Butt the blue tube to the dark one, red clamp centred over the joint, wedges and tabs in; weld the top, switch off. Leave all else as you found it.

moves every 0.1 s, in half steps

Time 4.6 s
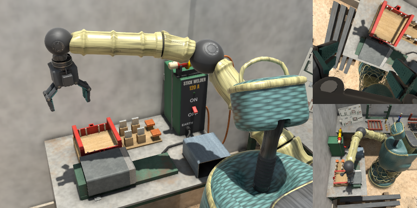C533 R422670517500600500589500545112e540633529

hold
R500498500
R500492500e500492500
R500484500e500484500
R500478498e500478500
R500474498e500474500
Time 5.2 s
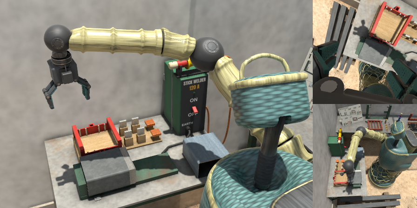C533 R422667517500600500589500545112e540630529

R500466500e500466500
R500460500e500460500
R502454500e500458500
R500448500e500456498
R500448500e498456498
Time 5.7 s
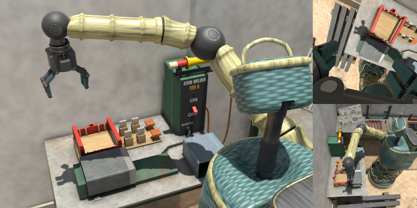C533 R422655517500600500589500545112e540619529

R500456498e500456498
R500462498e500460500
R500460500e500460500
R500460500e500460500
R500462500e500460500
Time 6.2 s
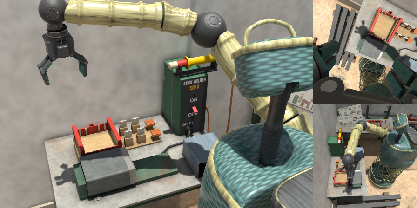C533 R422643517500600500589500545112e540607529

R500460500e500460500
R500460500e500460502
R500458500e500458502
R500456500e500456500
R500454498e500456498
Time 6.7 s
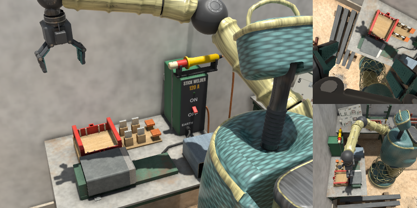C533 R422632517500600500589500545112e540596529

R500458498e500458500
R500460500e500460502
R500458500e500458500
R500458500e500458500
R500456498e500458500
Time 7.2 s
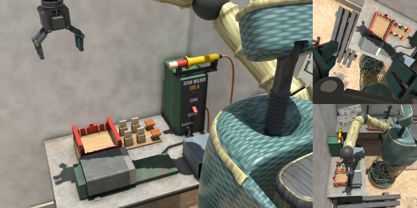C533 R422620517500600500589500545112e540584529

R500458500e500458500
R500462500e500458500
R500460500e500458500
R500454500e500458500
R500458500e500458500
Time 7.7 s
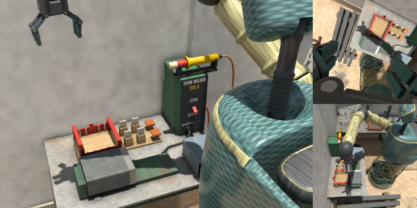C533 R422609517500600500589500545112e540573529

R500460498e500458500
R500458500e500458500
R500456500e500458500
R500458500e500458500
R500458498e500458500
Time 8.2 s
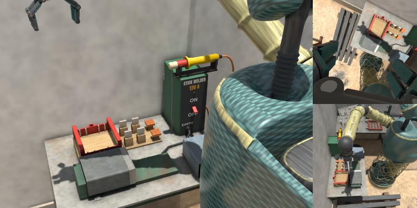C533 R421597517500600500589500545112e540561529

R500458498e500458500
R500458500e502458500
R502460500e502458500
R502458500e500460500
R500460500e500462500
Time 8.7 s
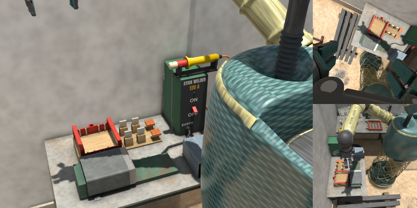C533 R422586517500600500589500545112e540550529

R498462500e500462502
R500468498e501460504
R500474498e501464504
R500480500e500476502
R500486502e500488500
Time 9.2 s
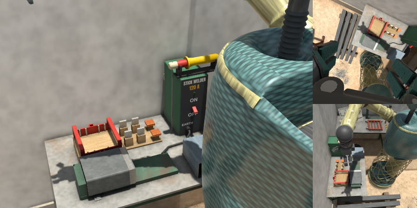C533 R422578517500600500589500545112e540540529

hold
hold
hold
hold
R500498498 B498500500
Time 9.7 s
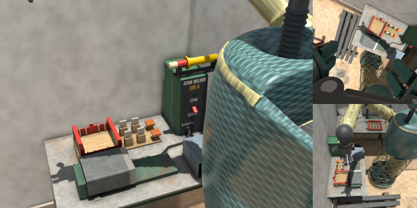C533 R422577517500600500589500545112e540540529

B489500500
B477500500
B465500500
B455500500
B447500500
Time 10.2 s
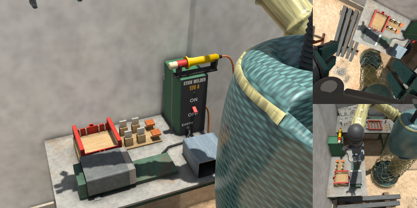C533 R429577501500600500589500545112e546540516

B442500500
B438500499
B437500499
B440500500
B445500500
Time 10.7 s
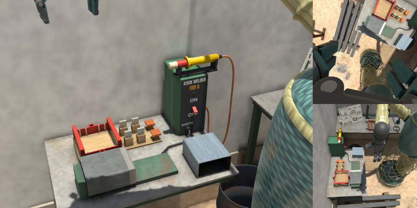C533 R445577471500600500589500545112e561540487

B453500500
B463500500
B475500500
B487500500
hold
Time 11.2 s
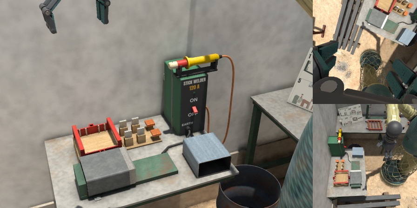C533 R451577458500600500589500545112e569540471

hold
hold
hold
R513514507502502502460
R525536524503506507460
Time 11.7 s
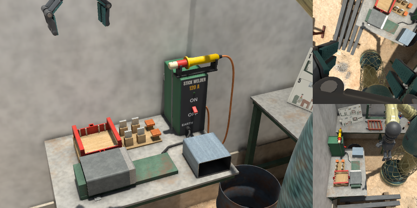C533 R452580460499600501590501544107e571540473

R540560543504508511460
R550572554503510513460
R554578553505510513462
R553576548505510513500
R553578550505512513500e577510550
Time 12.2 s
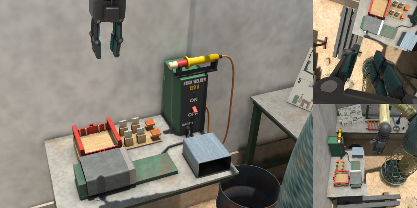C533 R466600474487599506593510535036e590543489

R552578552505512513500
R554578553505510513500
R554578553505510513500
R552578552505512513500
R553578550505512513500
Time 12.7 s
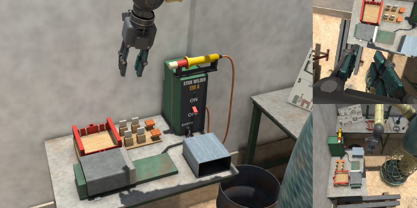C533 R480622489475596514594521526036e610548501

R554578551506512511500
R554578553506512511500
R552578550505512513500
R552578544507512516500
R550576531508514518500
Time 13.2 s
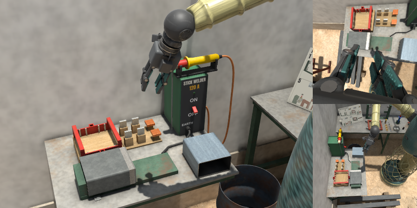C533 R495644502464590523593533516036e627555509

R549576521509518523500
R548576513511522525500
R548576506511522525500e540548525
R549576502511522527500e540574533
R549578502512522529500e539592537
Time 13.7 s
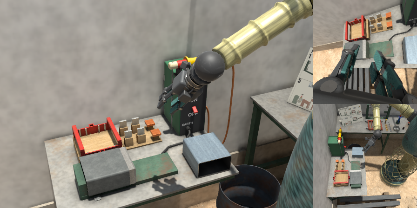C533 R508665505450577540584554503036e639566515

R549576502512524527500e535604536
R547576502512524527500e534616534
R545576502512522529500e531622527
R547576502512522529500e528624520
R550576505512524527500e529622517
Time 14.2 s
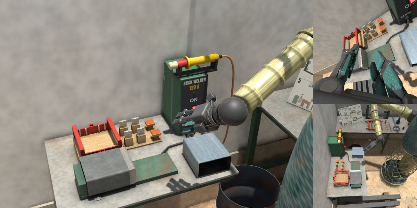C533 R522686506443557559566574493036e649597523

R548576504514524528500e521626509
R549576502514524528500
R549578502512524527500
R548576504512524529500
R550580505514524528500
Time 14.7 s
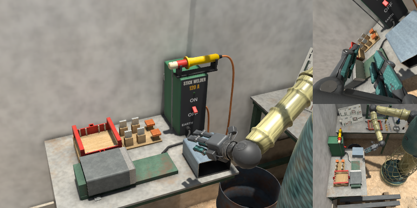C533 R535707507446534577542590490036e654629523

R551578503514524528500e510608482
R549576502512522527500e511604476
R551578503512522527500e508600473
R551580503512524527500e502598472
R551578503512524527500e501594467
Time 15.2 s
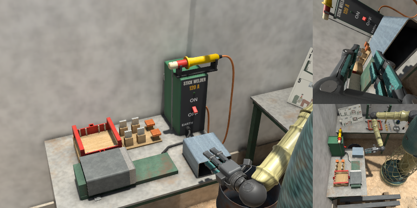C533 R549728508458512590515599494036e657656517

R547574502513522525500
R539560500510518521500
R527542498507514516500
R515522499
hold
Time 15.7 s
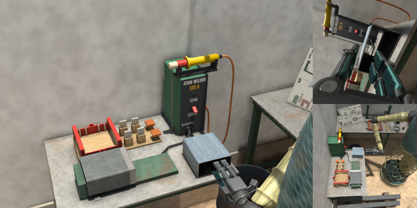C533 R557740508468500595500600500036e656672510

hold
hold
R499496516
R497494534
R489496553
R482498566
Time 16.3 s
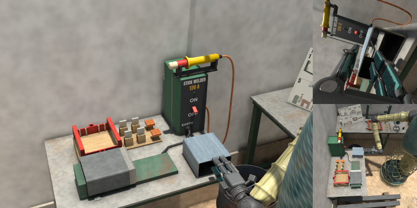C533 R556740515469500595500600500036e657670512

R478498575e502480509
R476498575e500482508
R477498567e496484507
R479500557
R484500544
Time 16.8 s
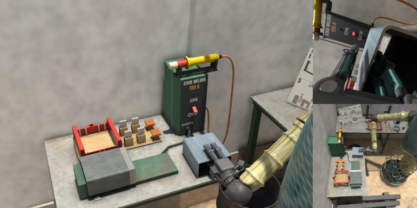C533 R550739534469500595500600500036e656665514

R490498527
hold
R500500502
R500500500500500500464
hold
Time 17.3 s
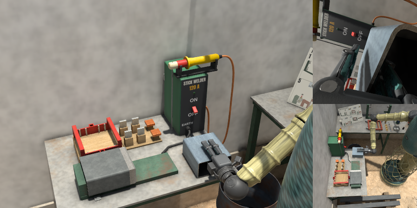C533 R549739538469500595500600500032e656664514

R500500498
hold
hold
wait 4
R500490498
R498478498
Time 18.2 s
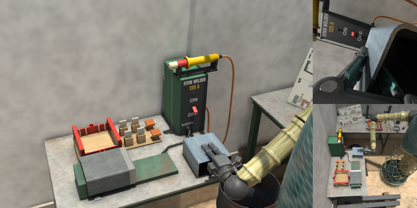C533 R549739538469501595500600499003e656664514

R496460499502498500500
R492448500503494503500
R484452499502484502500
R478468497502476500500
R472482498504470501500
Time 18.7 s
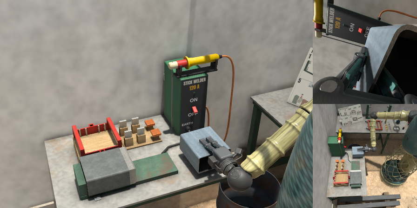C533 R546731537458502591500600498003e659656517

R468490495504466501500
R468492497502464500500e513472507
R468492495502464500500
R468492495502464500500
R468492495502466500500
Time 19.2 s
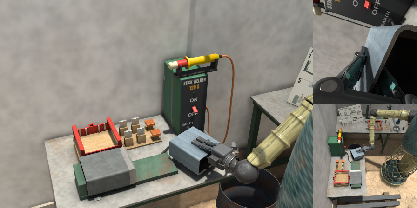C533 R537731536429501571500600499003e662647519

R468492497502466500500
R468492495502464500500
R468490495504464501500
R468492495504466501500
R464492494502466500500
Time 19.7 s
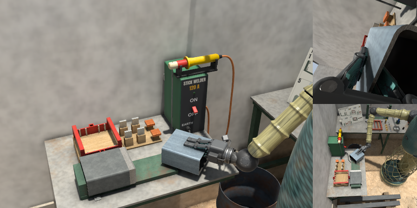C533 R528731535409501542500600499003e659640521

R460492493502466500500
R455492492502466502500
R451496489502466502500
R445496488502464502500
R444496486502466500500
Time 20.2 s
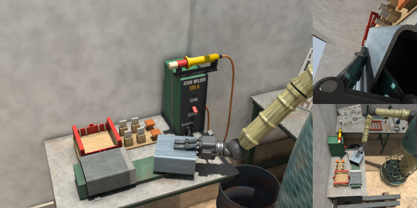C533 R516732532400501508501600499003e646635523

R442494485502466500500e426494500
R442494485502466502500e419500497
R446498486500466502500e413502493
R448498487500468502500
R457496491502474502500
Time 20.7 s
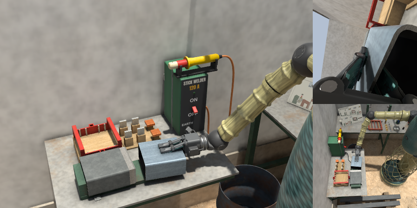C533 R501733528404501474501600499003e622633522

R469494493502484502500
R485494495500494502500
hold
hold
hold
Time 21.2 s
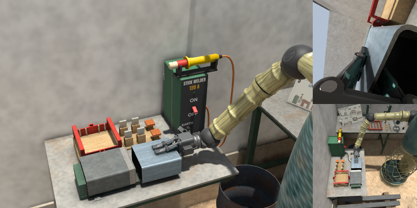C533 R497733528406501467501600500003e616634520

hold
R501490496499498504500
R501490496
hold
R498492498
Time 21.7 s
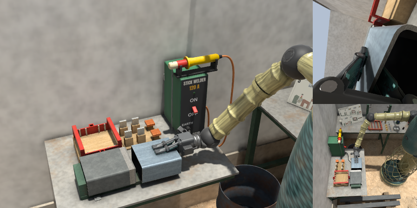C533 R497733527406500466500600500003e615634520

hold
hold
R500492500
R496494501500500500500
R491494502
R489494504500500500500
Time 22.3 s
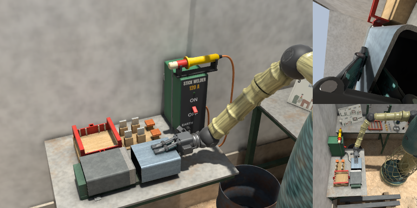C533 R496733528406501466501600500003e614634520

R489494504
R489494502500500500500
R491494502
R492492500
R490492498
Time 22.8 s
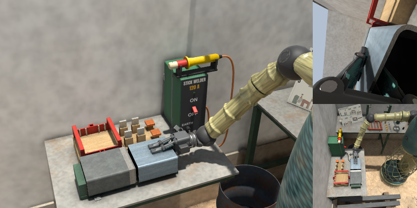C533 R493733529406502466502600500003e612634519

R489492495
R489494494
R491494494
R491492494
R491492494
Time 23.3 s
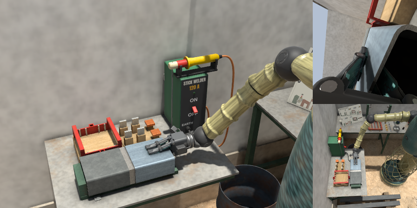C533 R490734528406502466502600500003e610635519

R489492494
R489492494e500500498
R489492494e500500498
R491492494e498500498
R491492496e497500497
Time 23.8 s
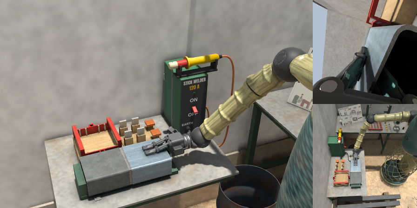C533 R487734527406503466502600501003e608636518

R489492495e497500497
R489492494e496502499
R489492494
R491490494
R487490493
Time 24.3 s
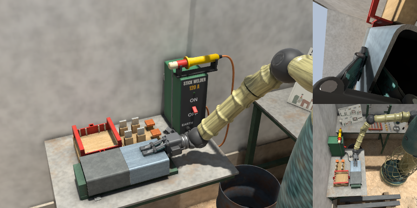C533 R485734526406503465502600501003e606636518

R486492491
R500494498500500502500
R503494497
hold
R499492496498500502500
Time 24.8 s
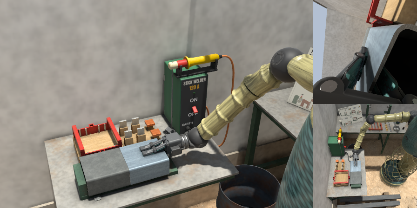C533 R485734526406503465503600501003e606636518

hold
R499492496
R499496496500500500528
hold
hold
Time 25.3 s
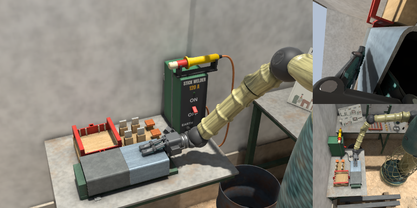C533 R485733526406503465503600501022e606635518

hold
R506506499
R521504507
R542502513500502502500
R563502520e548496513
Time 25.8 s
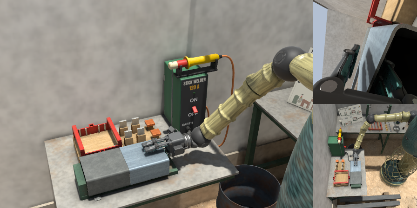C533 R489733527406502466502600501034e609635519

R576502527500500502500e554496514
R578496527e550488513
R567486523500500498510e546472512
R545462520505500489500
R523440515507498479500
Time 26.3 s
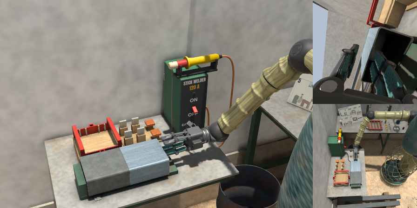C533 R507730534406505466505600502044e622627522

R504422511510498472500
R494416507511500468500e493358494
R495430505510500473500e490386490
R497452503508498483500e490420488
R496478501504498491500
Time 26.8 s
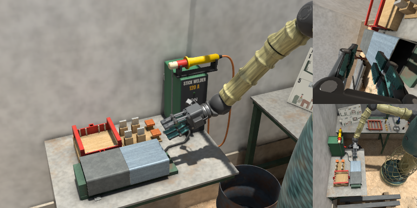C533 R508712536410529468528596510044e621597521

R496492501
hold
hold
hold
hold
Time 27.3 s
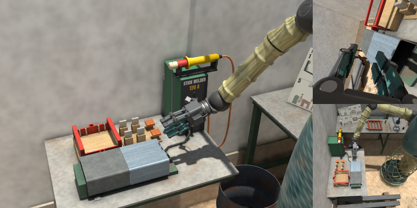C533 R508711536411531468529595511044e620595521

R498502500
R498502502
hold
R500500500
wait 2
B500500505
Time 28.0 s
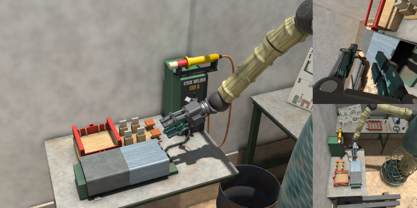C533 R507711537411531468529595511044e620595521

B500500513
B500500518
B500500512
B500500505
hold
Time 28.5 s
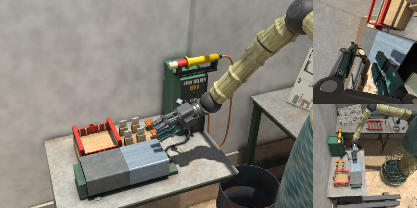C533 R500711532412531464529595512044e613595521

B500500503
B500500505
B500500507
B500500508
B500500509
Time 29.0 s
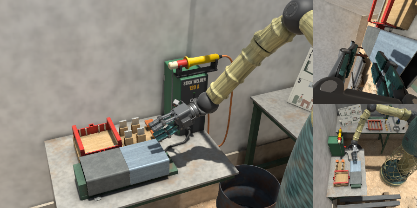C533 R496711530413531462528595512044e609595522

B500500510
B500500511
B500500513
B500500514
B500500515
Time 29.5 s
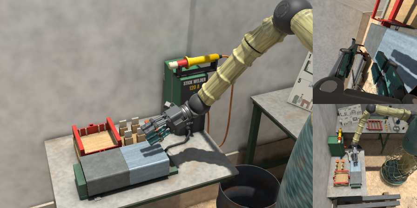C533 R489711526415531458528595514044e602595522

B500500515
B500500516
B500500517
B500500517
B500500517
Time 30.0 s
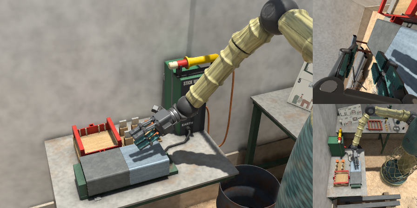C533 R478711518417531453527595515044e591595522

B500500517
B500500518
B500500518
B500500517
B500500516
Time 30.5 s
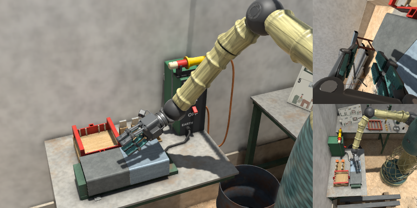C533 R467711510421531448526595517044e580595521

B500500516
B500500516
B500500515
B500500514
B500500513
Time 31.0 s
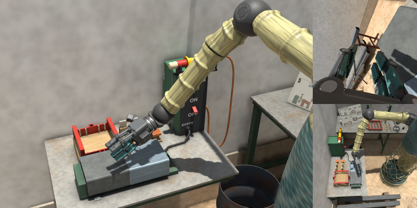C533 R458711502424531443525595519044e570595519

B500500512
B500500511
B500500509
B500500508
B500500507
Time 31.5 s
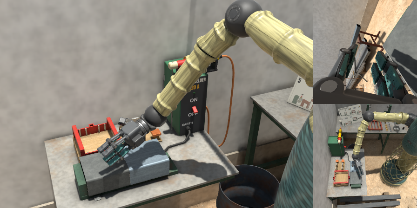C533 R453711496426531440524595520044e564595518

B500500505
B500500503
B500500502
hold
hold
